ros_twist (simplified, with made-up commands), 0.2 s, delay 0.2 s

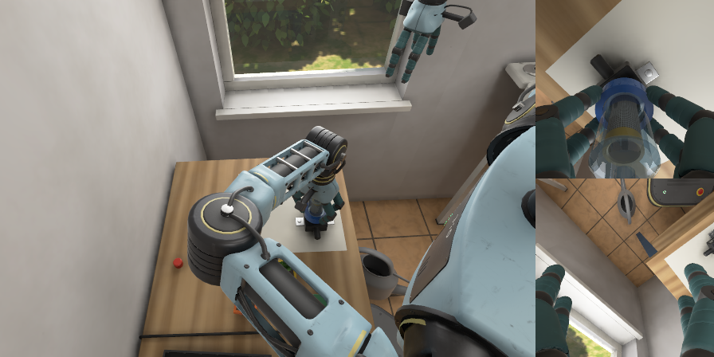R 349 -399 1114, 0 0 -100, 0 100 0, 112, tips 19 -66 131, 19 66 131, -19 66 131, -19 -66 131. L 370 -82 861, 0 0 -100, 100 4 0, 39, tips 19 27 130, 19 -28 131, -19 -28 131, -19 27 130. Base. Camera 164 316 1555, 41 -45 -79, -78 -63 -4

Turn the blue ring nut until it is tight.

right_twist: {linear: {x: 0.000, y: 0.000, z: 0.000}, angular: {x: 0.00, y: 0.00, z: 0.00}}
right_gripper: {position: 0.112}
right_thumb: {thumb_x: 0.000, thumb_y: 0.000, thumb_z: 0.000}
right_index: {index_x: 0.000, index_y: 0.000, index_z: 0.000}
right_middle: {middle_x: 0.000, middle_y: 0.000, middle_z: 0.000}
right_ring: {ring_x: 0.000, ring_y: 0.000, ring_z: 0.000}
left_twist: {linear: {x: 0.000, y: 0.000, z: 0.000}, angular: {x: -0.01, y: 0.00, z: -2.22}}
left_gripper: {position: 0.024}
left_thumb: {thumb_x: 0.000, thumb_y: 0.000, thumb_z: 0.000}
left_index: {index_x: 0.000, index_y: 0.000, index_z: 0.000}
left_middle: {middle_x: 0.000, middle_y: 0.000, middle_z: 0.000}
left_ring: {ring_x: 0.000, ring_y: 0.000, ring_z: 0.000}
cmd_vel: {linear: {x: 0.000, y: 0.000}, angular: {z: 0.00}}
